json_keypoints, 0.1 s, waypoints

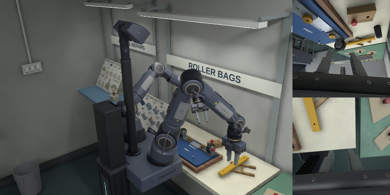R 292 -422 182, 0 0 -100, -1 -100 0, 32. L 497 -19 175, -35 -68 -65, 84 -53 10, 42. Base. Camera -690 -1156 1030, 51 77 -38, 82 -57 -6
{"right": {"points": [292.0, -421.7, 302.4, 292.1, -395.7, 182.4, 291.8, -447.9, 182.5]}, "left": {"points": [539.4, 62.3, 252.7, 523.5, -35.6, 178.4, 471.4, -2.8, 172.2]}, "base": [0.0, 0.0, 0.000]}

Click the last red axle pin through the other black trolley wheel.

{"right": {"points": [292.0, -421.6, 302.4, 292.4, -395.0, 182.5, 292.4, -447.1, 182.3]}, "left": {"points": [549.9, 25.4, 177.1, 543.0, -81.3, 114.5, 485.5, -58.4, 112.5]}}
